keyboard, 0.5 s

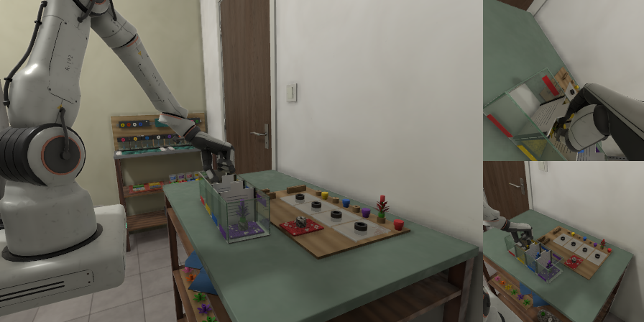R -73 258 910, 18 94 -31, 91 -4 41, 2, tips 21 50 176, 23 82 178, 10 64 89, -14 61 79, -31 59 72. Base. Camera 353, -1 19 98, 100 4 0

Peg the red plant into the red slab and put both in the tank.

> z5 thumb 1 -2 0 index 0 2 0 middle 0 0 2 ring 1 -1 3 little -2 -1 2
